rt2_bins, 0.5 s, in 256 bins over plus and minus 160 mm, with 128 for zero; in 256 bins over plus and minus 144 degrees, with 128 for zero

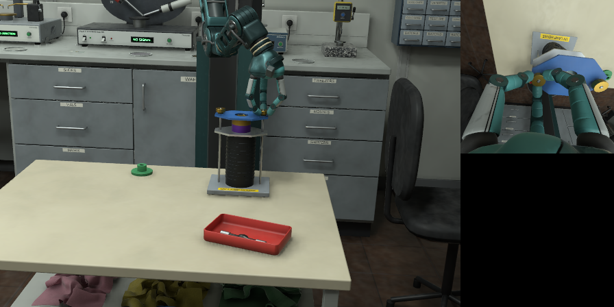R 409 382 230, 0 0 -100, 1 -100 0, 18, tips 0 -16 151, 16 9 152, -14 8 151. Base. Camera 1869 1029 602, -85 -43 -30, -46 89 3

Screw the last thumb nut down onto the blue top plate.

0 128 128 128 128 128 107 251 128 128 128 129 129 130 129 128 127 128 128 128
